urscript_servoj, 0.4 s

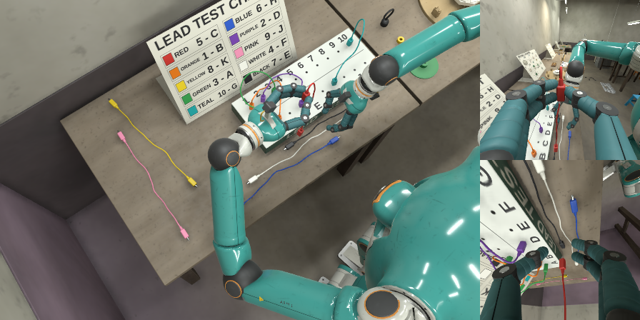R joints 76 80 -68 130 79 -54 -79, 416 -163 116, 22 38 -90, -86 52 0, 35, tips 0 -27 145, 12 26 147, -12 26 147. L joints 67 34 -19 96 116 -67 46, 465 -47 371, -17 -98 -14, -99 17 0, 9, tips 0 15 145, 12 -11 146, -12 -11 146. Torso joints 456. Base. Camera 267 413 1351, 21 -24 -95, -77 -63 0
servoj([1.3204, 1.3965, -1.1925, 2.2619, 1.3802, -0.9386, -1.3816]) # right
rq_move(184) # right
set_thumb([0.000, -0.027, 0.145]) # right
set_index([0.012, 0.026, 0.147]) # right
set_middle([-0.012, 0.026, 0.147]) # right
servoj([1.1726, 0.5886, -0.3394, 1.6689, 2.0238, -1.1626, 0.8112]) # left
rq_move(237) # left
set_thumb([0.000, 0.015, 0.145]) # left
set_index([0.012, -0.011, 0.146]) # left
set_middle([-0.012, -0.011, 0.146]) # left
set_torso([0.456])
set_base([0.000, 0.000, 0.0000])

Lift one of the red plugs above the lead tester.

rq_move(183) # right
set_thumb([0.000, -0.026, 0.145]) # right
set_middle([-0.012, 0.025, 0.146]) # right
rq_move(255) # left
set_thumb([0.000, 0.005, 0.142]) # left
set_index([0.012, -0.003, 0.143]) # left
set_middle([-0.012, -0.005, 0.144]) # left
